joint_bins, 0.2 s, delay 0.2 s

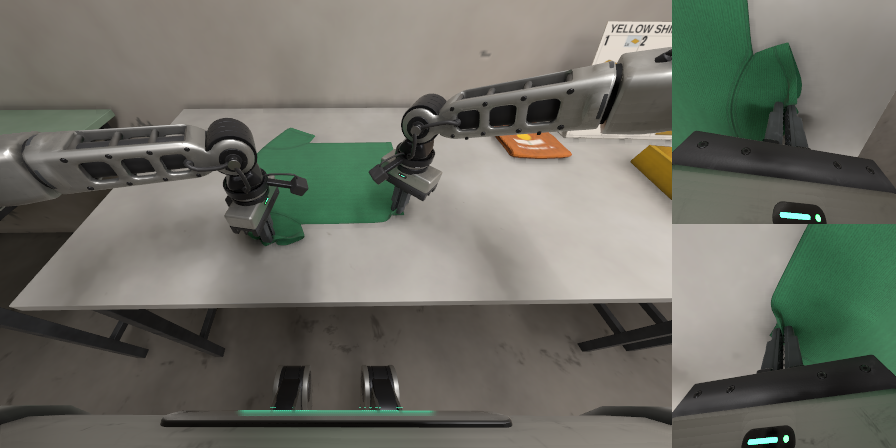R joints 101 30 -119 91 -80 67 -79, 475 -146 14, 0 -1 -100, 70 71 0, 4. L joints 82 43 -93 112 -99 84 -29, 394 145 14, 0 0 -100, -99 17 0, 5. Torso joints 335. Base. Head 0 52. Camera 114 0 401, 62 0 -78, 0 -100 0

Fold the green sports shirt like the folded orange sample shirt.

128 128 128 128 128 128 128 15 128 127 128 127 128 128 128 1 128 128 128 128 128 128
